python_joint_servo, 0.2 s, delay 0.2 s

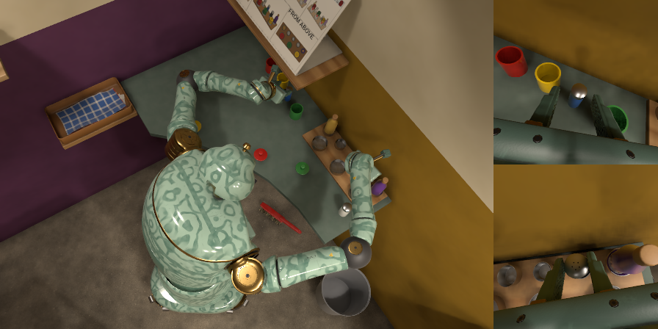R joints 121 22 -102 82 -126 78 36, 705 -86 90, 56 7 -83, 14 -99 0, 33. L joints 75 65 -47 126 75 -108 -82, 592 351 102, 74 21 -64, 27 -96 -1, 47. Torso joints 180. Base. Camera -15 -384 1451, 22 34 -91, 88 -47 3
right.servo_j([2.106, 0.379, -1.772, 1.426, -2.204, 1.354, 0.620])
right.gripper.move(0.033)
left.servo_j([1.302, 1.136, -0.818, 2.201, 1.307, -1.877, -1.433])
left.gripper.move(0.047)
torso.move(0.180)
base.move(0.000, 0.000, 0.000)

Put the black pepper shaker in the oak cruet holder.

right.servo_j([2.098, 0.382, -1.777, 1.437, -2.212, 1.346, 0.635])
right.gripper.move(0.023)
left.servo_j([1.303, 1.136, -0.817, 2.202, 1.309, -1.878, -1.432])
